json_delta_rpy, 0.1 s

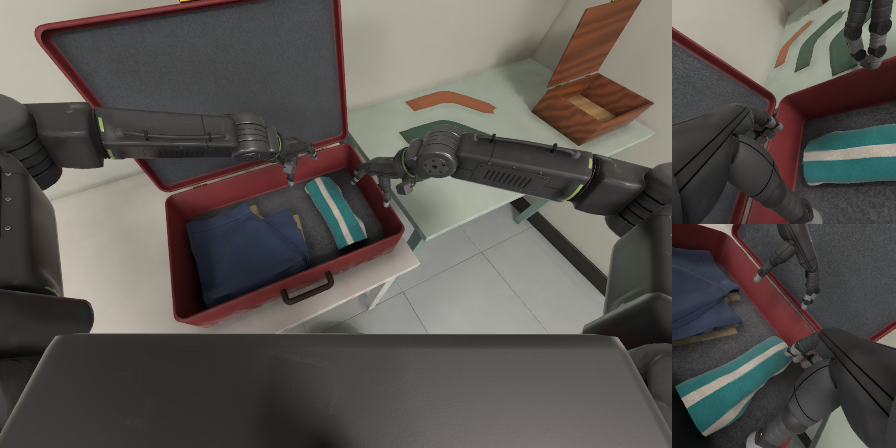R 480 -83 951, -8 12 -99, 69 73 3, 81, tips 13 -12 102, 18 89 104, 3 91 105, -10 91 102, -24 89 85. L 552 88 951, 4 -7 -100, -85 53 -7, 81, tips 13 12 102, 18 -90 103, 3 -91 104, -10 -91 101, -24 -88 85. Base. Head 0 60. Camera 121 0 1416, 50 0 -87, 0 -100 0

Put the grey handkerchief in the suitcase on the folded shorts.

{"right": {"position": {"x": 1.8, "y": -1.7, "z": 3.2}, "rotation": {"roll": 0.2, "pitch": 0.0, "yaw": -4.0}}, "left": {"position": {"x": -1.7, "y": 3.3, "z": 2.8}, "rotation": {"roll": -0.5, "pitch": 0.2, "yaw": 1.6}}}
